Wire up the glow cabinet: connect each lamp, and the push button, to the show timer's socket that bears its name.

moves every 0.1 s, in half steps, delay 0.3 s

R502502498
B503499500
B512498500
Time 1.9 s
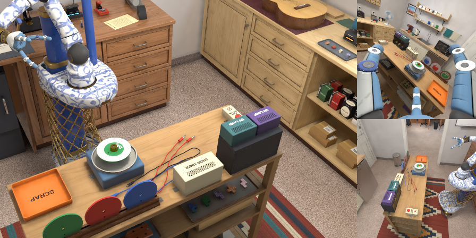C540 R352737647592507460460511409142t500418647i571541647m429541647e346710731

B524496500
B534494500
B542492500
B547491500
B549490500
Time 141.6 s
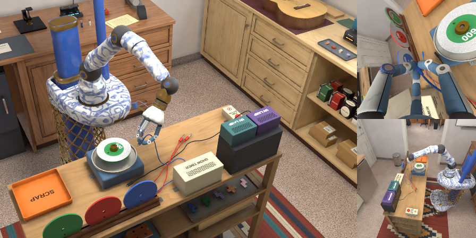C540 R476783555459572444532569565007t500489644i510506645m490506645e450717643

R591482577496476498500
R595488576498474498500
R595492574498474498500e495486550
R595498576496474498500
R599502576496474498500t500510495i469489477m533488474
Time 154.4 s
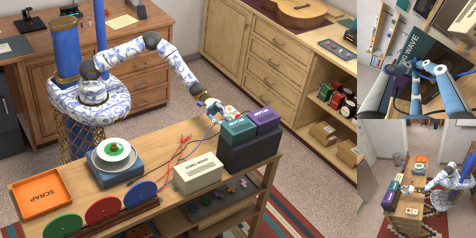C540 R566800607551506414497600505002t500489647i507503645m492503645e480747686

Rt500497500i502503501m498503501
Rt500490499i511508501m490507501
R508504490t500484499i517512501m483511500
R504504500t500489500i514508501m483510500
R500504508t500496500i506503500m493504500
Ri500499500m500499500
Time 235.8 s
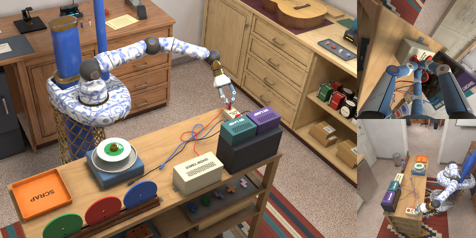C540 R578822675535575444540434436006t500494645i512508647m490509648e477766712

R494482514i504501500e471484534
R500496504i500499500
R502500500m499500500
hold
hold
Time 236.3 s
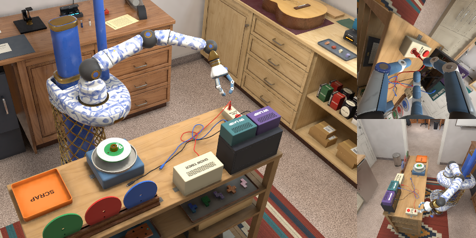C540 R574814681535575444540434436031t500478646i521513647m480512647e473761716

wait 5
R502500498502498500500t500502500i498499500m502499500
R498492496504492502500t500505500i496498500m504497500
R488478490506480506500i496498500m504497500
R476468478510466510500t500502499i496498498m503498498
R463466457516452514500t500506497i491495496m509495496
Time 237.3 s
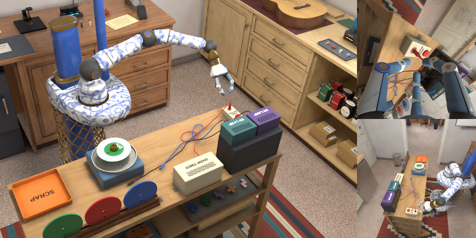C540 R573813681535576445541435436029t500478646i520511647m480512647e473761717

R453470439518444518500t500501499i498499499m502499499
R443478423516442520500t500505499i494497498m506497498
R437486411512442522500t500508497i491495495m509495495
R436492403510444522500t500509496i489494494m511494494
R438498401508448522500t500494503i507504504m493504504
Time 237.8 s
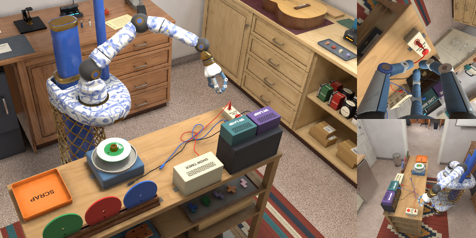C540 R562805670543586472572449454013t500484645i512507644m488507644e463730704

R438504399506452520500e465454419
R438508397504454520500
R438514397502454520500
R438516395500456522500
R438520393498456522500
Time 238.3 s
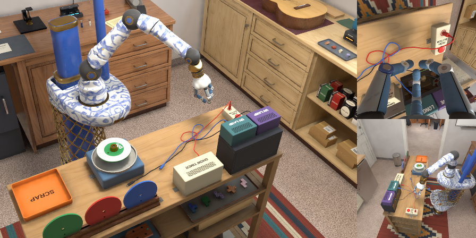C540 R546804648536593495592464487017t500483646i514508646m486508646e458718681

R438522393496456520500
R440526393494456518500e493498460
R442528399494456518500e495502466
R449528411494460516500e492500472
R457524425494468514500
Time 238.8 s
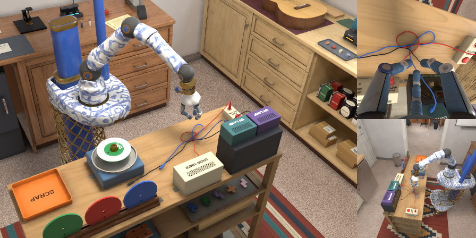C540 R528808622519598505595481526020t500482647i516509647m484509647e458718662

R475516452496480510500
R490510474496488506500
R498506488
hold
hold
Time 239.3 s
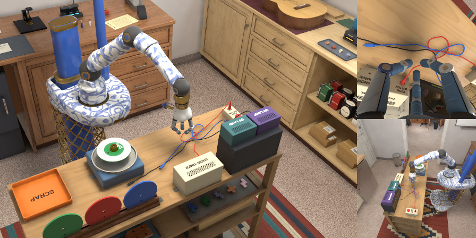C540 R517813604506600504585492552020t500482647i516509647m484509647e461724651

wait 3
R504502496
hold
hold
R504502496
hold
R502502496
R498508492500498502500
R486520484498492506500e478480500
R472538470496486512500e474484482
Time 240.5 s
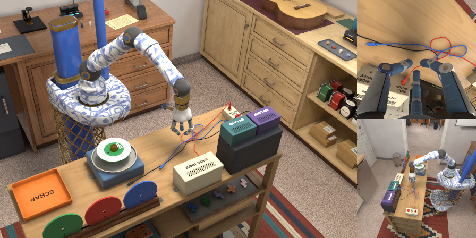C540 R516814603506600503584494554020t500482647i516509647m484509647e461724651

R459550457496478518500e471488464
R455556447494470518500e467490451
R455554441492464516500e459490445
R461546437490460512500e451490441
R473532436490460508500e445490445
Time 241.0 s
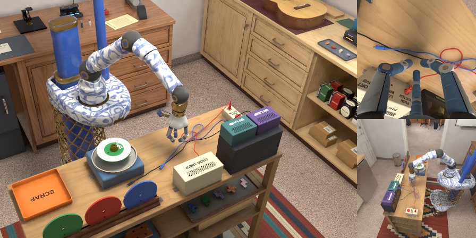C540 R509822597496600501577503564021t500482647i516509647m484509647e460726644

R487520440490466502500e443486453
R495510448490472498500e447482465
R499504460492478496500e452478481
R502502476494488498500e466476497
hold
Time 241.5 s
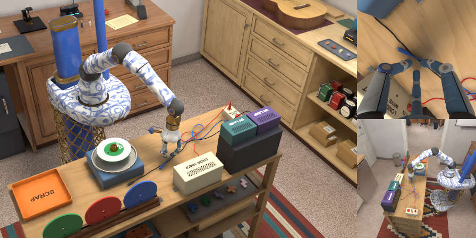C540 R501830581490599490552514585021t500482647i516509647m484509647e451730625

R504502496
hold
hold
hold
hold
hold
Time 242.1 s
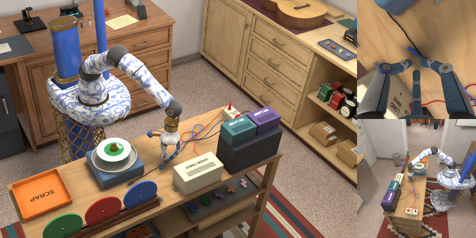C540 R500830577493599486545516588021t500482647i516509647m484509647e447731620

R502504496500498500500
hold
R502504494
R494508482490502504500
R483514468480504510500
R479518462476504514500
R477520462476502514500
R477520460474502514500
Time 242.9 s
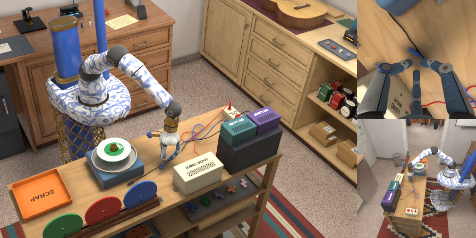C540 R499831575491598481545521587021t500482647i516509647m484509647e449731622

R477518462474502514500
R486524472478502512500
R494528482482500510500
R500526490486500508500
R502520494
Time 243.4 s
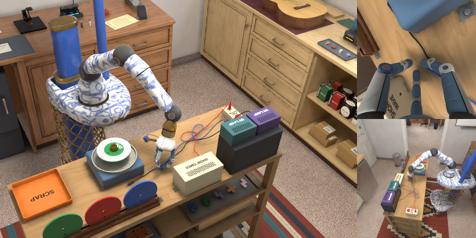C540 R492835566480590463543543579021t500482647i516509647m484509647e454733624

R504514498
R506508502
R506506510
R508506518
R514506524i501503501m500503501
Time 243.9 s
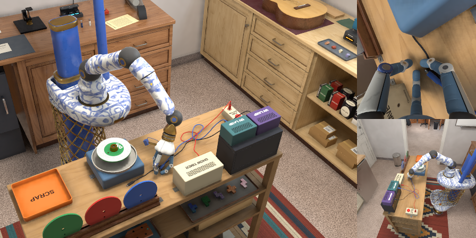C540 R491839564475585454541552575019t500482647i515508646m484508646e459736627

R518506526
R520506528i501504501m499504501
R520506528500500500500i502504501
R520506528i502505501
R518506524m499504502
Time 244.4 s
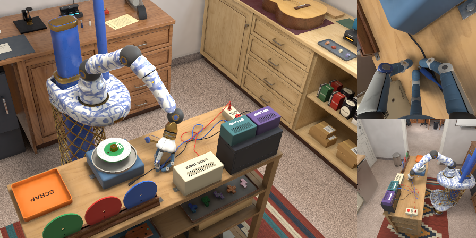C540 R493839569475585454541553574018t500482647i515507646m485507646e460735630

R512506514i502505502m499505502
R506506506i502505502
Rm498505501
Ri502505502
Rm498506501
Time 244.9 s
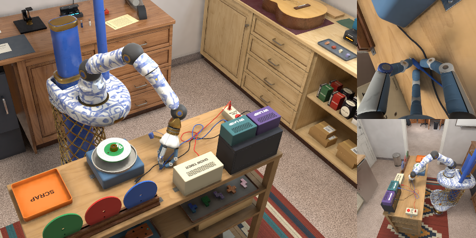C540 R496839575475585453541553574019t500482647i516508646m485508647e462734632

Ri502506502
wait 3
R504504500504500498500i503506502
R504502498510502496500
R500502494516502494500i503506502m498505502
R498504492518500490500
R498506492520500490500m498502502
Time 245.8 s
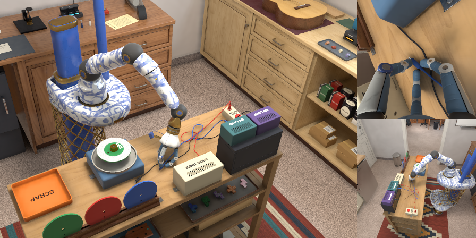C540 R496839575475585454541552575020t500482647i515509646m484510646e461734632

R500508492520500490500i503503501m498501501
R500510492518500490500i503502501
R500510494514500492500i503502501m498501500
R502508496510500496500i502501501m498500500
hold
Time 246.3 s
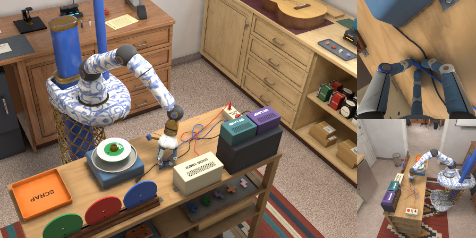C540 R495839574483593469546536581023t500482647i516512647m484512647e454733624

Ri503500501m499499501
hold
Ri503500501m499499501
R502508496i502500501m499499500
R502510494m499499500
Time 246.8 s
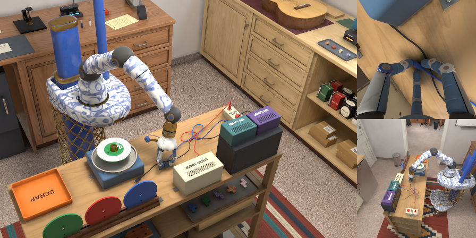C540 R495839574485595474547530583022t500482647i516511647m484511647e452733623

R500510494i502499501
hold
R500508492
R500508492i502500501
hold
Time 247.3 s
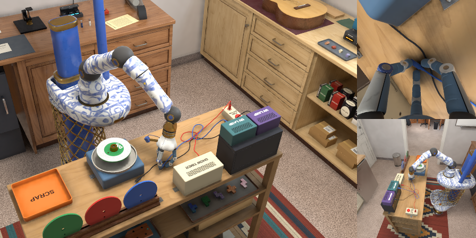C540 R495839574486595474547530583021t500482647i516510647m483509647e452733622

R500508494t500499500m500499500
R500508492m501500500
hold
R500508492t500498501
hold
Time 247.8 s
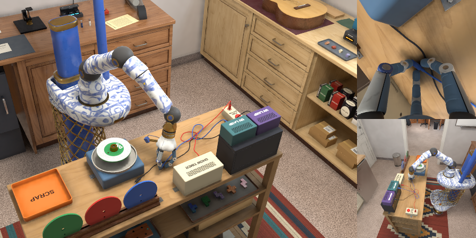C540 R495839574485595474547530583021t500483646i516509647m483509647e452733622

hold
R502508492
Ri501500501
Rm499500500
hold
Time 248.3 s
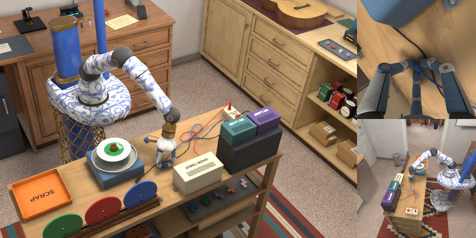C540 R495839573485595474547530583021t500482646i516509647m484509647e452733622

R502508496
Ri498499500m502499500
Ri496498500m504498500
Rt500500501i495498500
Rt500501500i496498500m504498500
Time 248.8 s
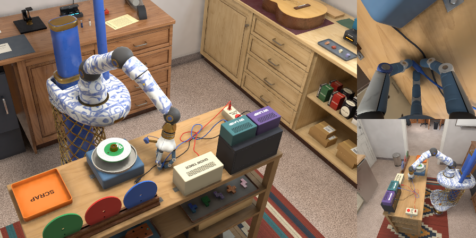C540 R494839573485595474547530583020t500481647i516508647m484509646e452733622

Rt500500499i495498500m504498500
Rt500507497i492496496m507496496
R502508496t500508497i492496495m508496495
Rt500508497i491496495m509496495
Rt500508497i490495495m509495495
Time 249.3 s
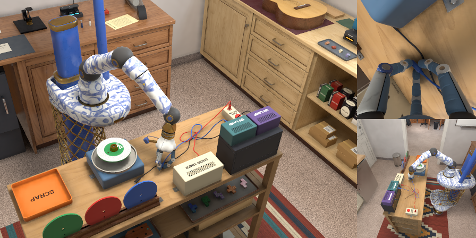C540 R494839573485595474547530583014t500481646i511505647m488506647e452733622

Rt500509497i489495494m510494495
R504504498500500500500i488494493m511494493
R504502498492500504500t500510496i487493493m512493493
R506498500484500508500t500511495i486492492m513493492
R506492502480498512500t500511495i485492491m514492492
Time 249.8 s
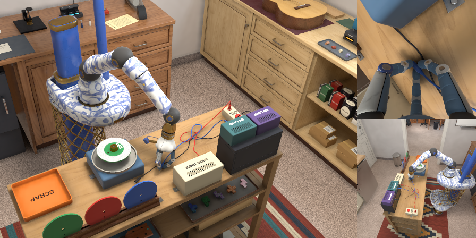C540 R494840572485595473547530583011t500484646i510506646m489506646e452733622

R506486502478500514500t500510495i485492490m516492491
R506478502476500516500t500511494i484492489m517492490
R506472502474500516500i483491489m517491489
R506468502476500514500t500512494i482491488m518490489
R506468500478500512500t500513494i481490488m519490488
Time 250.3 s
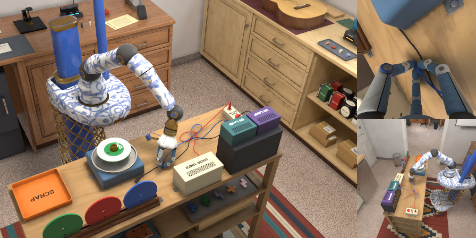C540 R494837573477588459543547577009t500486645i510505646m489505646e458732630

R506482498t500513493i480490487m520490487
Rt500514493i479489486m521489486
Rt500515492i478489485m522489485
R502502498t500515491i477488484m523488484
Rt500516491i476488483m524488483
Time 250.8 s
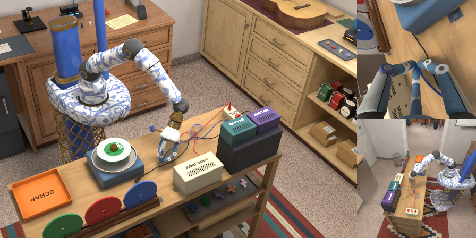C540 R495829573470578445538563568008t500487645i510504646m489505645e462731637

Rt500516490i476487481m525487482
Rt500517490i475487481m526487481
Rt500518490i474486480m526486481
Rt500518489i473486479m527486479
Rt500519488i472486478m528485478
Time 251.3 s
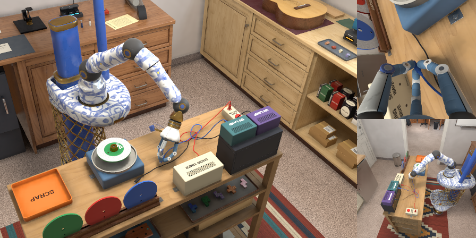C540 R495829573470578445538563568007t500488644i510504645m489505645e462731637

R504500498498498502500i471485477m529485477
R504494498498496502500t500520488i471485476
R510478504496484502500t500520487i470484475m530484475
R514464510492472502500t500521487i469484474m531484474
R524460518488460504500t500522486i468483473m532483473
